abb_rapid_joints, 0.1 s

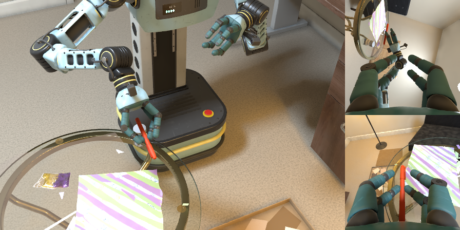R joints 37 63 -25 114 47 -66 131, 599 -322 732, 80 5 -60, -2 -99 -11, 31, tips 19 -23 131, 19 23 131, -19 11 128, -19 -11 129. L joints 20 9 -23 134 -127 60 3, 433 -51 842, 44 -90 -2, 25 10 96, 21, tips 19 19 131, 19 -19 131, -19 -18 131, -19 19 131. Torso joints 367. Camera 1339 -566 1550, -66 29 -69, 40 92 0
T_ROB_R: MoveAbsJ [36.7,62.6,-25.2,113.8,47.2,-65.6,130.6], vmax, fine, tool0;
T_ROB_R: g_MoveTo 30.6;
T_ROB_R: Set_thumb [18.6,-23.4,131.2];
T_ROB_R: Set_index [18.6,23.5,131.2];
T_ROB_R: Set_middle [-18.6,10.6,128.2];
T_ROB_R: Set_ring [-18.6,-11.4,129.0];
T_ROB_L: MoveAbsJ [20.0,9.4,-22.7,134.2,-127.4,59.6,2.6], vmax, fine, tool0;
T_ROB_L: g_MoveTo 21.3;
T_ROB_L: Set_thumb [18.7,18.7,131.0];
T_ROB_L: Set_index [18.6,-18.8,131.1];
T_ROB_L: Set_middle [-18.6,-18.2,131.0];
T_ROB_L: Set_ring [-18.6,18.8,131.0];
Set_torso [367.3];

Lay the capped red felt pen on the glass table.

T_ROB_R: MoveAbsJ [39.2,51.5,-32.9,108.0,29.5,-66.3,135.5], vmax, fine, tool0;
T_ROB_R: g_MoveTo 30.8;
T_ROB_R: Set_middle [-18.6,-2.0,122.3];
T_ROB_R: Set_ring [-18.6,1.8,123.1];
T_ROB_L: MoveAbsJ [20.0,9.4,-22.7,134.3,-127.3,59.6,2.6], vmax, fine, tool0;
T_ROB_L: g_MoveTo 21.5;
T_ROB_L: Set_thumb [18.7,19.1,130.7];
T_ROB_L: Set_index [18.6,-18.6,131.3];
T_ROB_L: Set_middle [-18.6,-18.1,131.1];
T_ROB_L: Set_ring [-18.6,19.2,130.7];
